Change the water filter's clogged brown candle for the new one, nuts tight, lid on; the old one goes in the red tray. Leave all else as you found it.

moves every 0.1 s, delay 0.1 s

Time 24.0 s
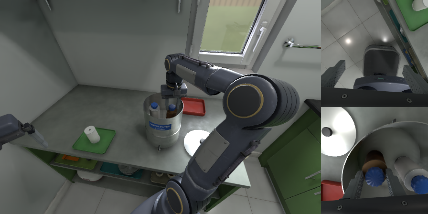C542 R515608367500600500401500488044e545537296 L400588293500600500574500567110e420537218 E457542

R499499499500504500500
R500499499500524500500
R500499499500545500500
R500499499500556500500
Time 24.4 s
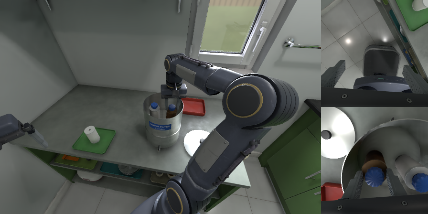C542 R515608367500600500401500511044e545537296 L400588293500600500574500568110e420537218 E457542

R500499499500557500500
R500499499500557500500
R500499499500558500500
R500499499500559500500
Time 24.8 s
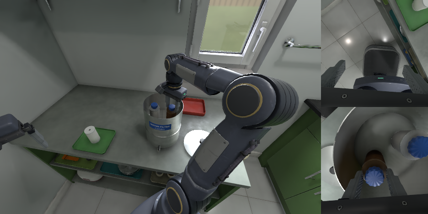C542 R514608367500600500432500573044e545537296 L400588293500600500574500568110e420537218 E457542

R500499499500558500500
R501499499500558500500
R501499499500559500500
R500499498500559500500
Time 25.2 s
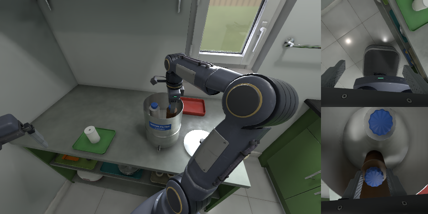C542 R515608367500600500519500598044e545537296 L400588293500600500574500568110e420537218 E457542

R500499498500558500500
R500499499500558500500
R500499499500559500500
R500499499500558500500
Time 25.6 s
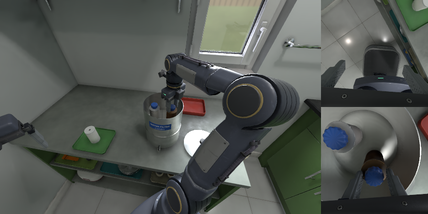C542 R514607367500600500580500560044e545537296 L400588293500600500574500568110e420537218 E457542

R501499499500558500500
R501499499500558500500
R500499499500559500500
R500499499500559500500
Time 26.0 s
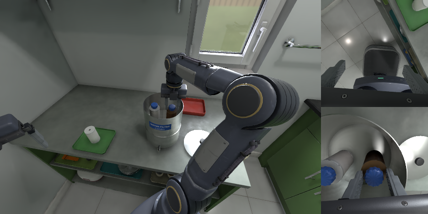C542 R515607367500600500598500481044e545537296 L400588293500600500574500568110e420537218 E457542

R500499499500559500500
R500499499500558500500
R500499499500558500500
R500499499500559500500
